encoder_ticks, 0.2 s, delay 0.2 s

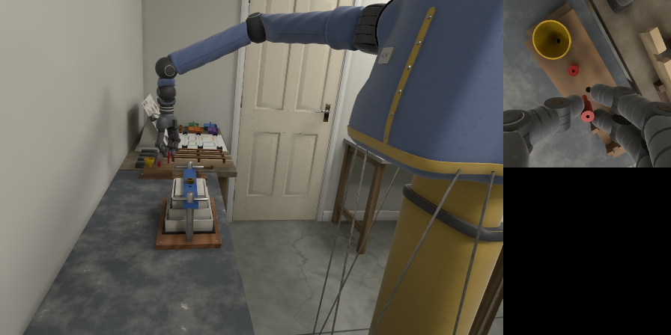R joints 97 64 -125 82 -63 5 -126, 720 -690 116, -2 -3 -100, -59 -81 3, 6, tips 0 -15 176, 15 13 177, -15 16 178. Torso joints 898. Camera 671 725 551, -22 -92 -33, -97 20 9
3148,2778,631,2981,1327,2106,620,6,0,-15,176,15,13,177,-15,16,178,898

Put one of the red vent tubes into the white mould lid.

3214,2789,643,3119,1262,2080,781,4,0,-13,176,15,12,177,-15,14,177,894
